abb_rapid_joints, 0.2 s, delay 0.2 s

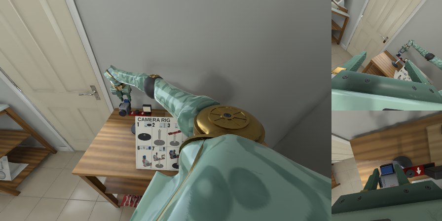R joints 85 39 -79 36 -143 96 35, 606 -523 236, 12 -28 -95, -92 -40 0, 44. L joints -25 44 25 137 -86 43 -34, 370 249 344, 68 -73 -7, -64 -64 43, 110. Torso joints 457. Base. Head -63 38. Camera 71 -77 647, 36 -70 -62, -89 -46 0
T_ROB_R: MoveAbsJ [84.8,39.2,-79.4,35.7,-142.8,96.1,34.7], vmax, fine, tool0;
T_ROB_R: g_MoveTo 43.9;
T_ROB_L: MoveAbsJ [-25.0,43.9,24.8,136.7,-86.0,43.4,-33.6], vmax, fine, tool0;
T_ROB_L: g_MoveTo 110.0;
Set_torso [457.1];
Set_base [0.0,0.0,0.0];
Set_head [-62.9,38.3];

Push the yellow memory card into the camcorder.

T_ROB_R: MoveAbsJ [87.2,49.1,-81.3,52.1,-144.5,104.4,41.5], vmax, fine, tool0;
T_ROB_L: MoveAbsJ [-25.1,43.9,24.7,136.8,-86.1,43.3,-33.4], vmax, fine, tool0;
Set_head [-62.8,38.3];
